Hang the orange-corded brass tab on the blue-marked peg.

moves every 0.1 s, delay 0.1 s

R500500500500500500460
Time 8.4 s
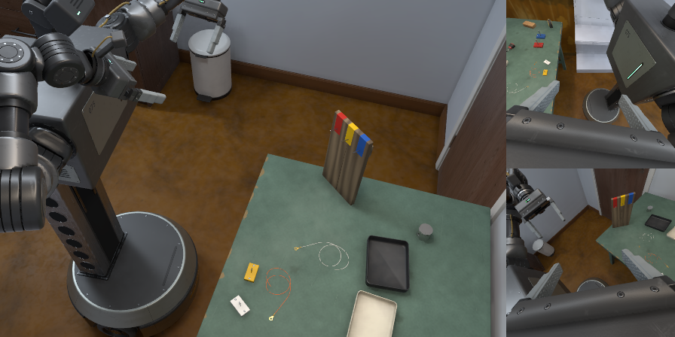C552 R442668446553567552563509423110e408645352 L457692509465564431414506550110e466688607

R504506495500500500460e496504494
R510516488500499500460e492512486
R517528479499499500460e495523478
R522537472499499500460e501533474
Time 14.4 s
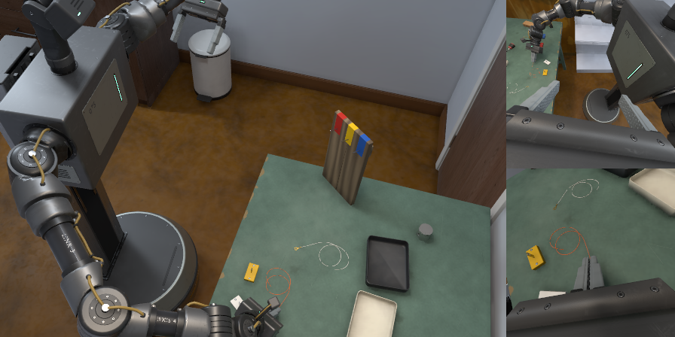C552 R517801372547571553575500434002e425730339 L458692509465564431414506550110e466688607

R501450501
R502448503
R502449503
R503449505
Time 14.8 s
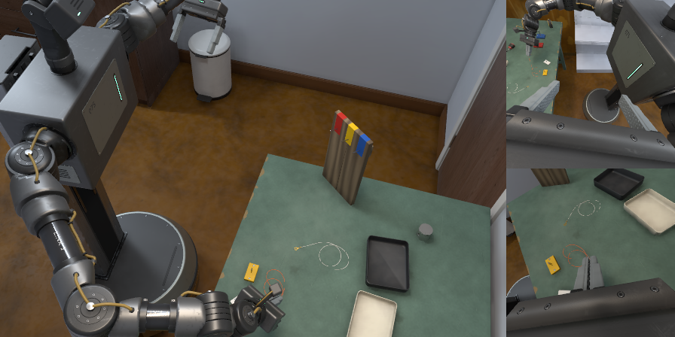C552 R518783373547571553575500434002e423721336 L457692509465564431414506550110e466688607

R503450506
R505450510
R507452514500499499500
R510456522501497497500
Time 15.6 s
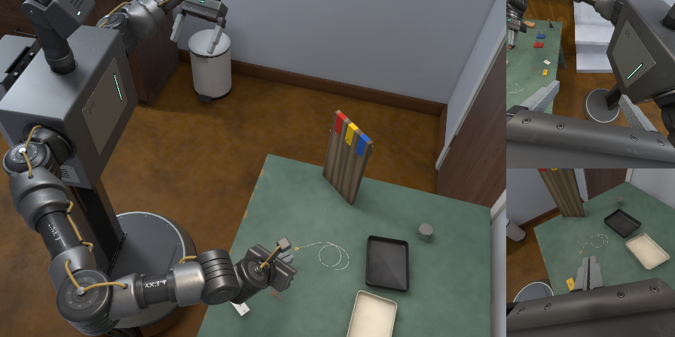C552 R524750386549563560580495440002e426706336 L457692509465564431414506550110e466688607

R520488544507491482500
R522492547506491482500
R522494548506492483500
R522497548505493484500
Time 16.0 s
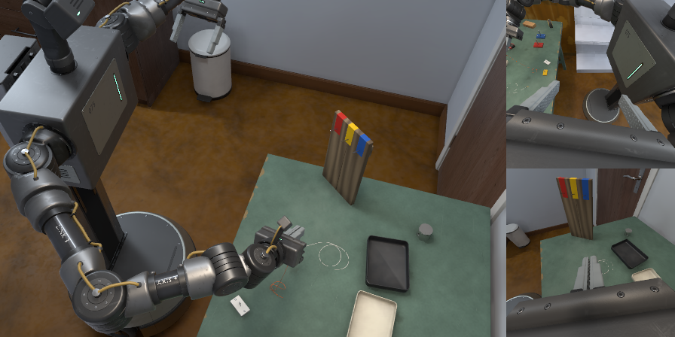C552 R531746403553546571584481449002e430713340 L457692509465564431414506550110e466688607

R522498547505495485500
R522500547505495485500
R522501547505495485500
R522501547505496485500
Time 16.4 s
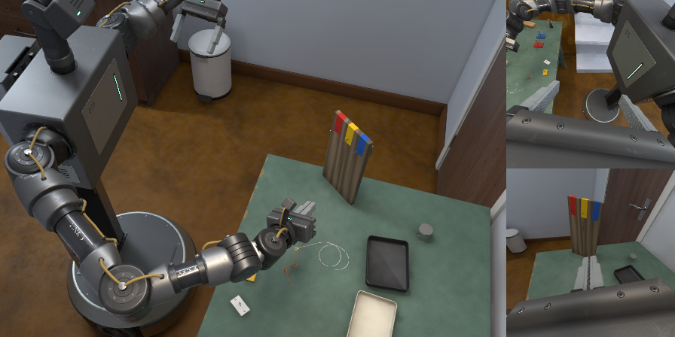C552 R538746419555533577583470454002e438721347 L457692509465564431414506550110e466688607

R523500547505496484500
R523501547505497484500
R523502546505497484500
R523501546505498484500
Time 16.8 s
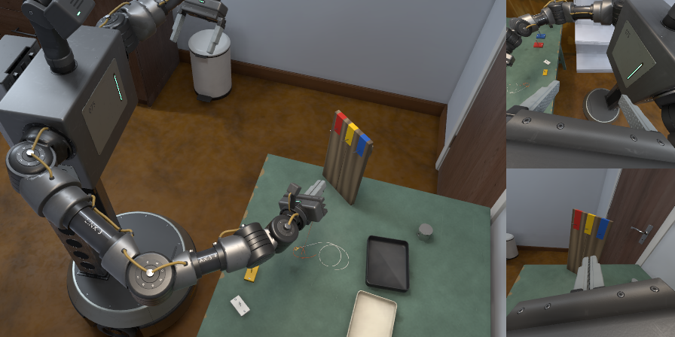C552 R548746439555514582577455456002e447729359 L457692509465564432414506550110e466688607

R523501545505498483500
R522501544505498481500
R521500540506499480500
R518499531506499482500
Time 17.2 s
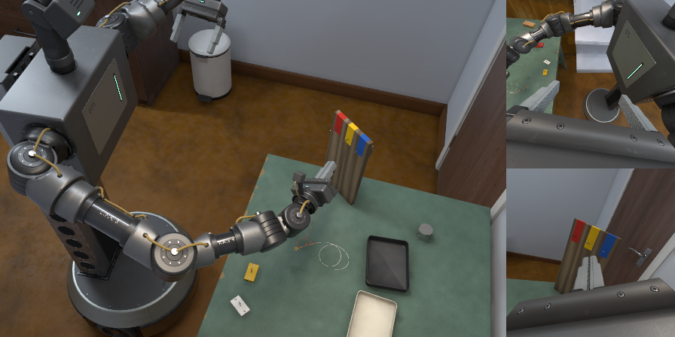C552 R556747456553496584567441455002e455737376 L457692509465564432414506550110e466688607

R514498522505500485500
R509498513503500489500
R506497508502501492500
R504498504
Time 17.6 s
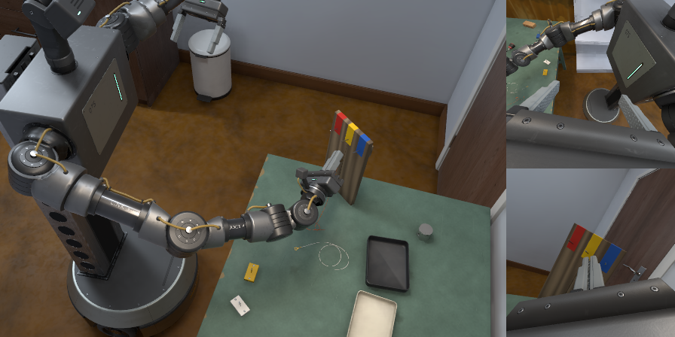C552 R561746464551482584556432452002e460742393 L458692509465564431414506550110e466688607

hold
hold
hold
hold
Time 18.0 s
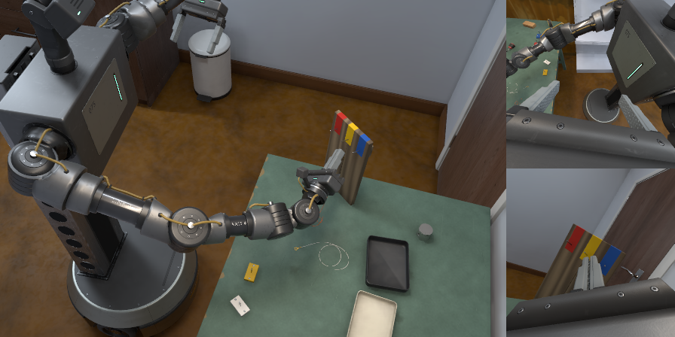C552 R562746465551480584554431451002e460742397 L457692509465564431414506550110e466688607

hold
hold
hold
hold
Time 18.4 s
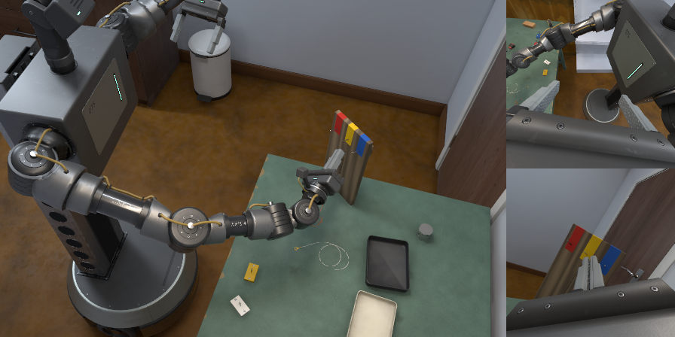C552 R562746465551480584554432451002e460742397 L457692509465564431414506550110e466688607

hold
hold
hold
hold
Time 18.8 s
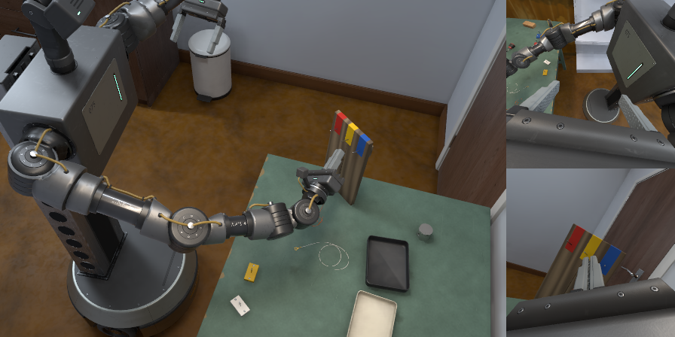C552 R562746465551480584554432451002e460742397 L457692509465564431414506550110e466688607

hold
hold
R502495499
R505491498
R507487498
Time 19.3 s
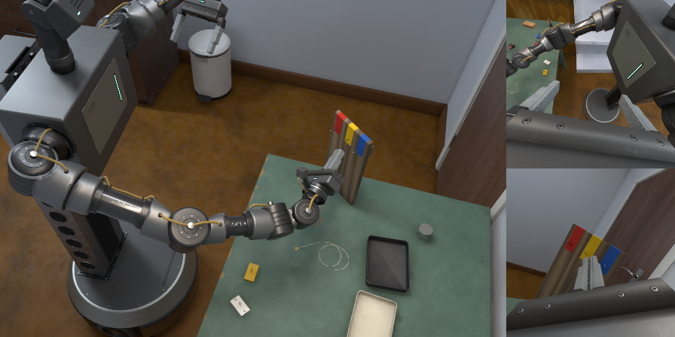C552 R562746465551480584554432451002e460742397 L457692509465564431414506550110e466688607

R508489499
R508491501
R508494502
R507496502
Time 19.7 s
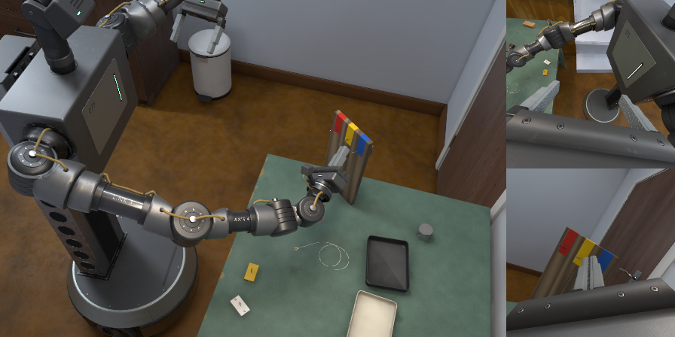C552 R565741464551480584554432451002e462739400 L457692509465564431414506550110e466688607

R505499502
R504500502
R503501502
R504501502
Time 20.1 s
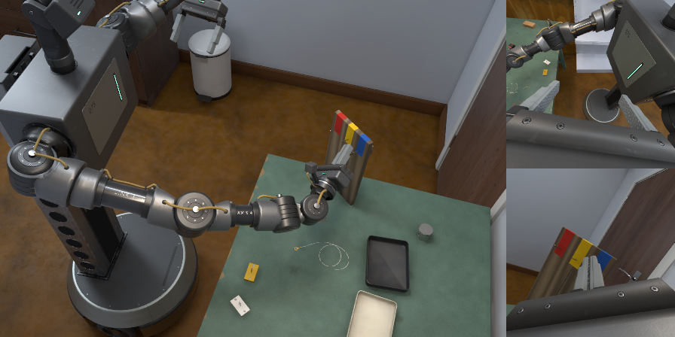C552 R567741465551480584554432451002e464737405 L457692509465564431414506550110e466688607

R504501502
R505500504498503502500
R506501504495506505500
R506502503494508506500
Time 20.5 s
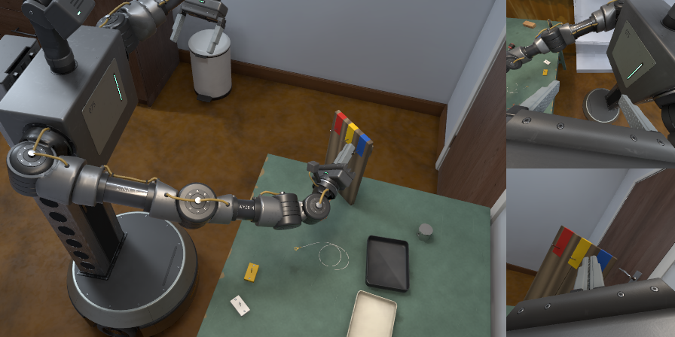C552 R568741466552481583554432451002e465735409 L458692509465564431414506550110e466688607

R505502502495507505500
R505502503494507505500
R506502505494508506500e501489488
R504501503495506504500
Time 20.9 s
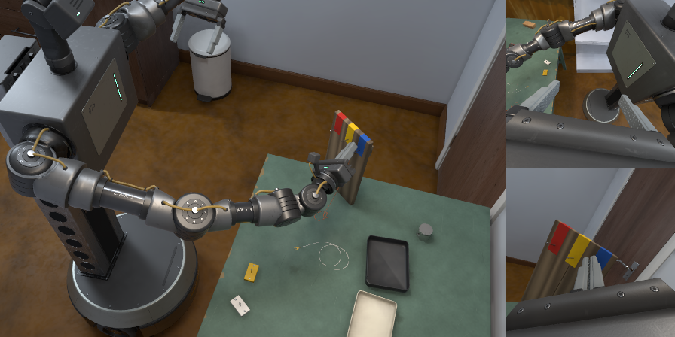C552 R571742467561491579554432451002e464735402 L457692509465564431414506550110e466688607

R502501501498503502500
R500500499
hold
hold
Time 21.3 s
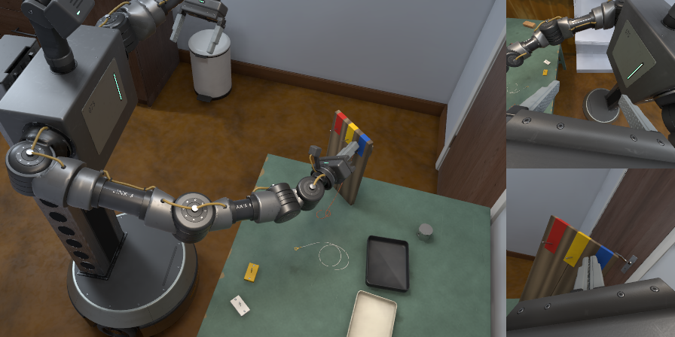C552 R572742468565496576554432451002e464732399 L457692509465564431414506550110e466688607

hold
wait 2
R500500500500500500512
R500500500
hold
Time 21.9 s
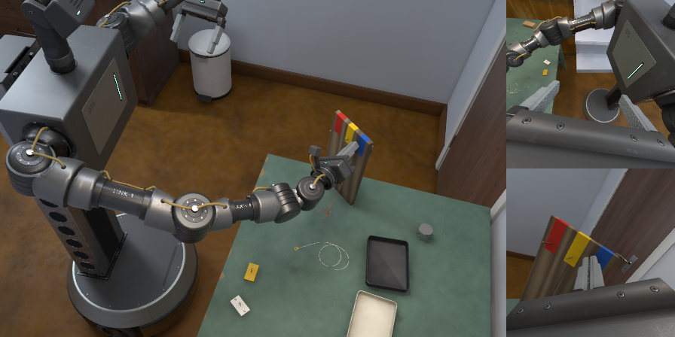C552 R572742468565496576554432451002e464732399 L457692509465564431414506550110e466688607

hold
hold
hold
R498499499
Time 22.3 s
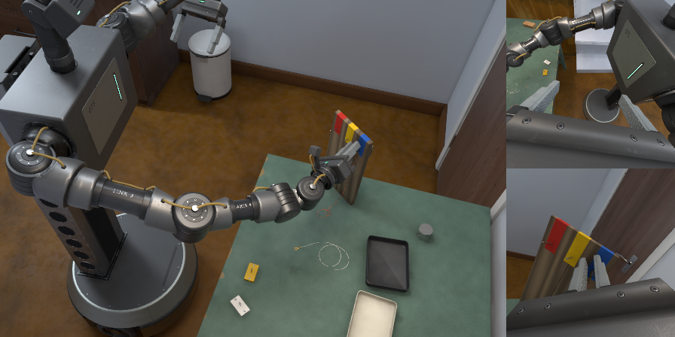C552 R572742468565496576554432451014e464732399 L457692509465564431414506550110e466688607

R496499497
R493498494
R489498491
R484497487500500500516
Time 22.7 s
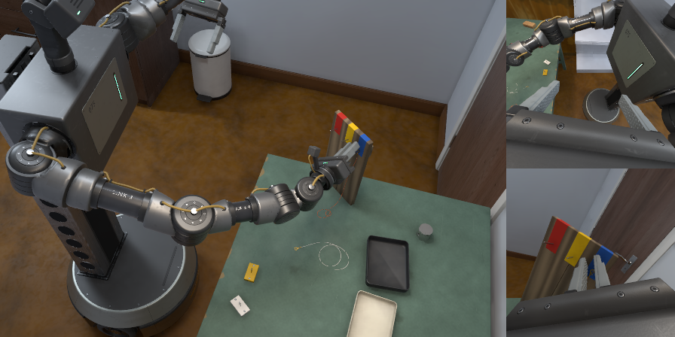C552 R571742467565496576554432451014e464732397 L457692509465564431414506550110e466688607

R479496483
R475495480500499500536
R471494478
R470494477500499500528
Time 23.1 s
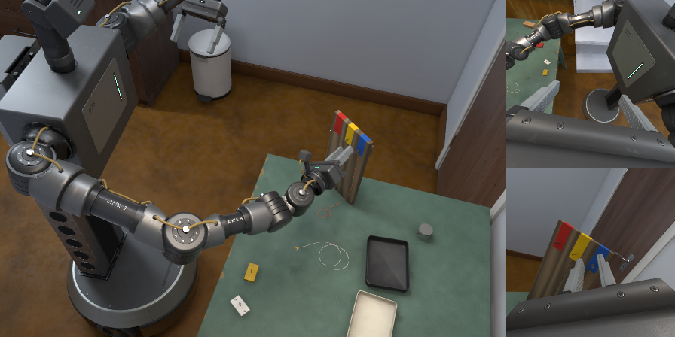C552 R564740462565497576554432451032e460732384 L458692509465564431414506550110e466688607

R472494478
R477495481
R483497486
R489498492
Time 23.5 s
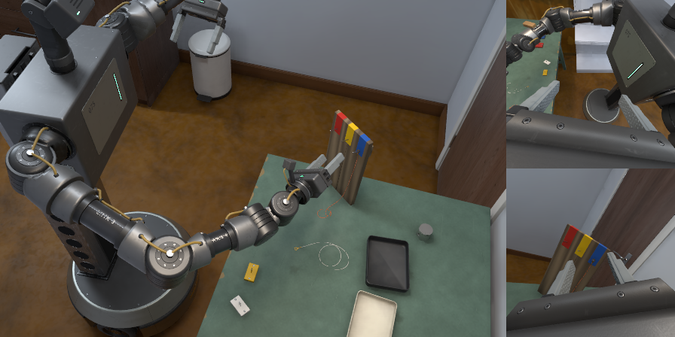C552 R553738453565497576554432451060e453732369 L457692509465564431414506550110e466688607

hold
hold
hold
hold
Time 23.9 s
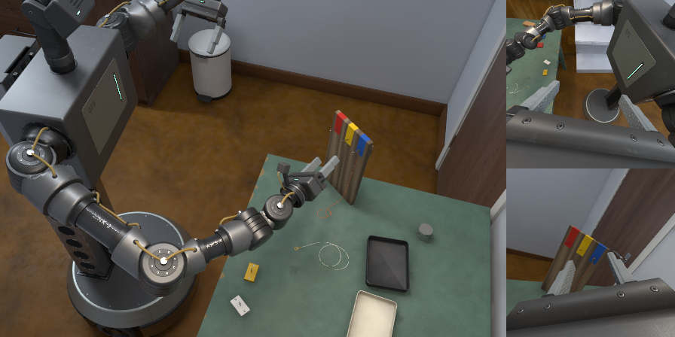C552 R551738451565497576554432451060e451732366 L457692509465564431414506550110e466688607

hold
hold
hold
hold
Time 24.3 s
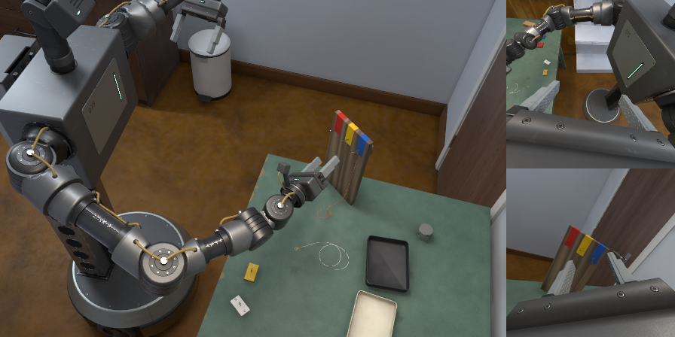C552 R551738451565497576554432451060e451732366 L457692509465564431414506550110e466688607

hold
hold
hold
hold
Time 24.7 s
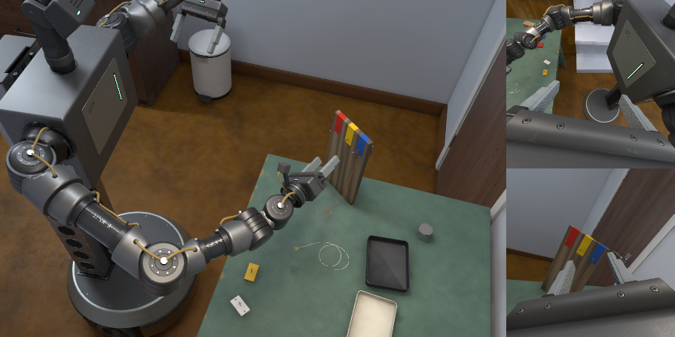C552 R551738451565497576554432451060e451732366 L457692509465564431414506550110e466688607

hold
hold
hold
hold
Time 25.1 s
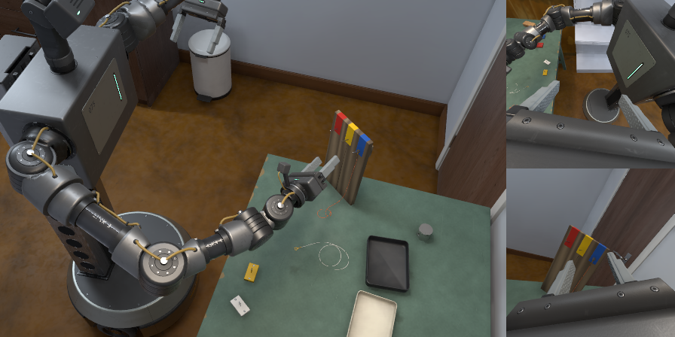C552 R551738451564497576554432451060e451732366 L457692509465564431414506550110e466688607

hold
hold
hold
hold
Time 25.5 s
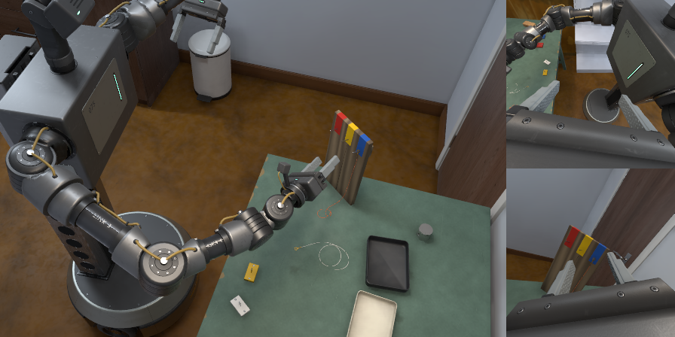C552 R551738451564497576554432451060e451732366 L457692509465564431414506550110e466688607

done
